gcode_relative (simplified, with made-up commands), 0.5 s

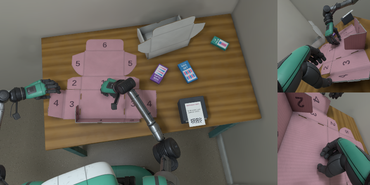R 546 -26 819, -3 -6 -100, 43 90 -7, 23, tips 15 28 124, 21 66 125, 4 65 125, -12 66 122, -28 69 109. L 544 244 881, 15 -45 -88, -27 84 -47, 53, tips 13 -9 125, 21 -77 125, 4 -77 125, -12 -77 122, -27 -79 109. Base. Camera 127 -153 2111, 31 -1 -95, -4 -100 0

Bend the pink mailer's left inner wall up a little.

T1 G91 G1 X0.0 Y0.0 Z0.0 A0.0 B0.0 C0.0 S28.0
T2 G91 G1 X2.9 Y6.2 Z9.2 A0.0 B0.0 C0.0 S39.0
T2 M100 (thumb) 2.4 -7.2 -1.0
